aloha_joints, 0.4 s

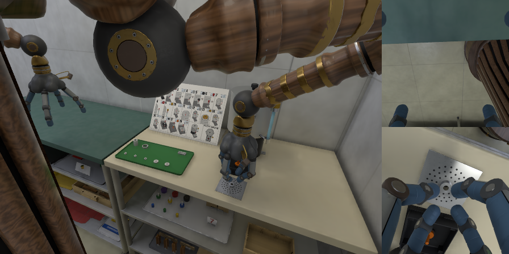R joints 70 104 -128 137 69 -54 5, 421 -349 66, 1 1 -100, 44 90 1, 30, tips 0 -25 179, 25 0 179, 0 25 178, -25 0 179. L joints 102 108 -107 142 -93 65 -10, 354 475 188, 1 0 -100, 68 -74 0, 195, tips 0 110 179, 110 0 179, 0 -110 179, -110 0 179. Torso joints 362. Base. Camera -147 -403 548, 82 34 -46, 39 -92 2
[1.784, 1.888, -1.874, 2.482, -1.618, 1.132, -0.166, 1.00, 0.000, 0.110, 0.179, 0.110, 0.000, 0.179, 0.000, -0.110, 0.179, -0.110, 0.000, 0.179, 1.221, 1.811, -2.237, 2.396, 1.209, -0.936, 0.093, 0.15, 0.000, -0.025, 0.179, 0.025, 0.000, 0.179, 0.000, 0.025, 0.178, -0.025, 0.000, 0.179, 0.362, 0.000, 0.000, 0.000]

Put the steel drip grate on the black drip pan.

[1.784, 1.888, -1.873, 2.482, -1.617, 1.133, -0.166, 1.00, 0.000, 0.110, 0.179, 0.110, 0.000, 0.179, 0.000, -0.110, 0.179, -0.110, 0.000, 0.179, 1.205, 1.785, -2.254, 2.374, 1.199, -0.945, 0.100, 0.15, 0.000, -0.025, 0.178, 0.025, 0.000, 0.179, 0.000, 0.024, 0.179, -0.025, 0.000, 0.179, 0.361, 0.000, 0.000, 0.000]
